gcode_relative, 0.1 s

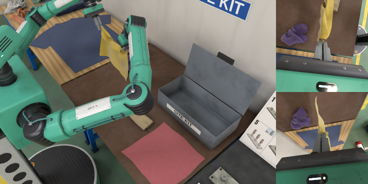R 610 -64 314, 0 51 -86, -100 2 1, 2. L 613 176 323, 0 -49 -87, -100 1 -1, 2. Base. Camera 48 -903 1012, 42 56 -71, 78 -62 -2

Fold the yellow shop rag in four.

T1 G91 G1 X0.0 Y0.0 Z0.0 A0.0 B0.0 C0.0 S0.0
T2 G91 G1 X0.0 Y0.0 Z0.0 A0.0 B0.0 C0.0 S5.6
